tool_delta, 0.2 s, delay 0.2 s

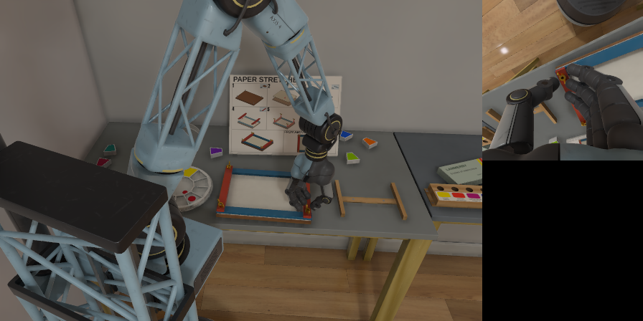R 200 777 781, 0 100 0, -84 0 54, 10, tips 0 -18 176, 30 16 178, 0 15 178, -30 16 178. Base. Camera 864, 0 62 78, 100 0 0

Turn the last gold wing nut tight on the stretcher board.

R500500516500500467501t500499501i500501500m500500500r500500500 B500500500
